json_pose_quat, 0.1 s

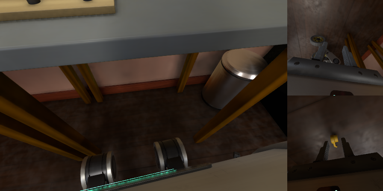R 53 -459 62, -2 -11 -99, -15 -98 12, 36. L 90 526 611, 0 -17 -98, 100 0 0, 45. Base. Head -11 56. Camera 110 -14 880, 55 -11 -83, -20 -98 0
{"right": {"position": [0.053, -0.459, 0.062], "rotation": [0.057, 0.996, -0.074, -0.005], "gripper": 0.036}, "left": {"position": [0.090, 0.526, 0.611], "rotation": [0.062, 0.704, 0.705, -0.062], "gripper": 0.045}, "base": [0.000, 0.000, 0.000], "head": [-0.199, 0.979]}

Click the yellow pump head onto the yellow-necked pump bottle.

{"right": {"position": [0.052, -0.459, 0.060], "rotation": [0.058, 0.996, -0.075, -0.005]}, "left": {"position": [0.090, 0.526, 0.610]}}
